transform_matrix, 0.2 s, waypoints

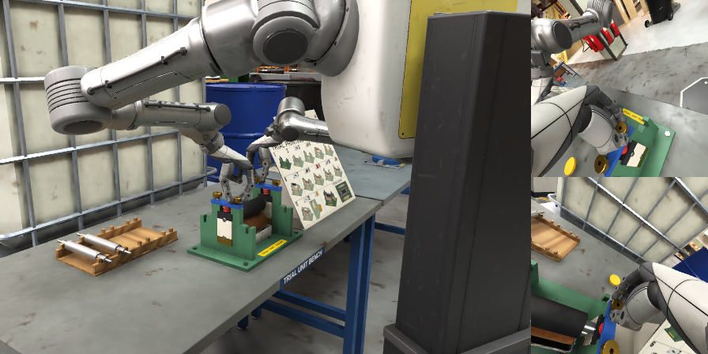R 668 -4 180, -1 0 -100, 94 35 -1, 17, tips 16 34 134, 27 67 135, 7 68 135, -11 46 60. L 509 135 178, 2 1 -100, -1 100 1, 17, tips 16 -34 134, 25 -67 134, 6 -67 135, -11 -45 61. Base. Camera -534 568 539, 86 -43 -26, -44 -90 2
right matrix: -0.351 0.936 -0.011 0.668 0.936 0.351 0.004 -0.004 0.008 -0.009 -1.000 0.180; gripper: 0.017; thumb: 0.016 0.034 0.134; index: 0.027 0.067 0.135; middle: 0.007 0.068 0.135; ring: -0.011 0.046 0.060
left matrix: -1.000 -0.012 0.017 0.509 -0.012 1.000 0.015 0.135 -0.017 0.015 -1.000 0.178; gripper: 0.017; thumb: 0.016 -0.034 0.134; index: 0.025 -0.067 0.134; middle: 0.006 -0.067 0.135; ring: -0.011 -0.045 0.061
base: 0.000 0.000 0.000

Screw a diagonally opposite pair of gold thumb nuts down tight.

right matrix: 0.004 1.000 0.004 0.669 1.000 -0.004 -0.003 -0.004 -0.003 0.004 -1.000 0.180; gripper: 0.002; thumb: 0.016 0.043 0.131; index: 0.025 0.062 0.134; middle: 0.007 0.064 0.133; ring: -0.011 0.045 0.061
left matrix: -0.938 0.348 0.002 0.510 0.348 0.938 -0.002 0.134 -0.002 -0.001 -1.000 0.179; gripper: 0.002; thumb: 0.016 -0.043 0.131; index: 0.024 -0.064 0.133; middle: 0.006 -0.063 0.133; ring: -0.011 -0.046 0.061
